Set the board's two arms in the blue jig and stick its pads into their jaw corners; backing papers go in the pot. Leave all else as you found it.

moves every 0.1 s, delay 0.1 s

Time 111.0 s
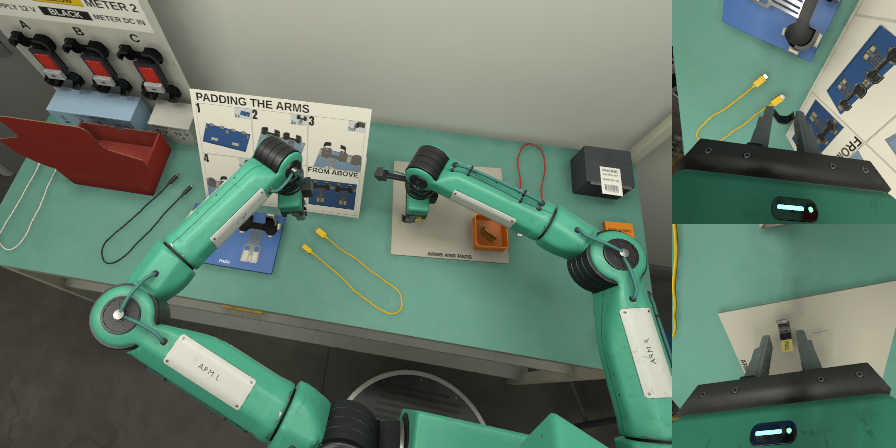C567 R542736359500600500507500600034e621679308 L473719353511599498491503600029e415665279

L472500501500480505500
L471500501500480505500
L472501501500480505500
L473502501500480505500
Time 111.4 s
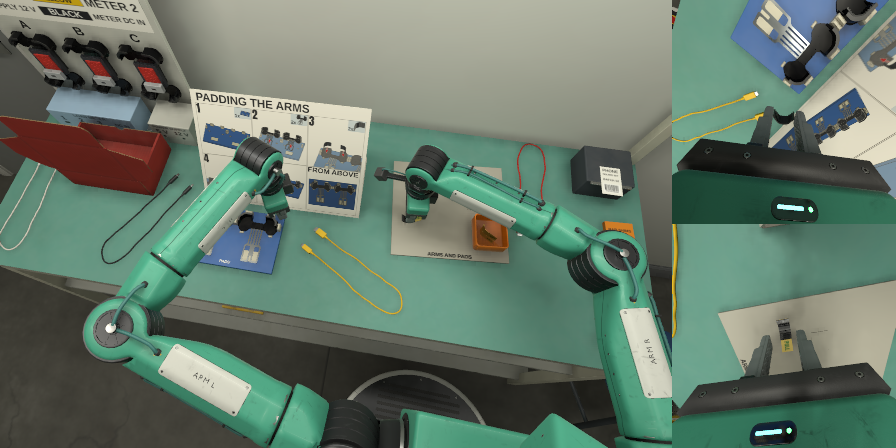C567 R542736359500600500507500600034e621679308 L461720354505600499462503593029e412667274

L478507501500483504500
L482513500500487503500
L489517499500493502500
L496515499501497501500
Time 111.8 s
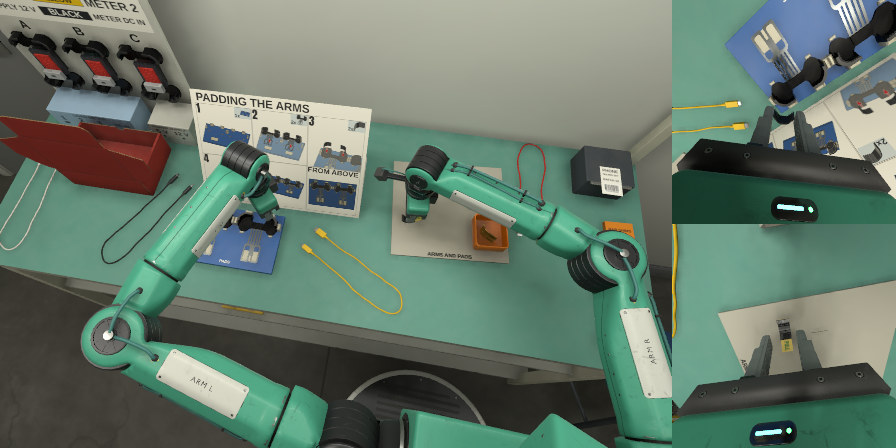C567 R542736359500600500507500600034e621679308 L452724354500600499442501582029e411670271

L500508499
hold
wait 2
L501499499
hold
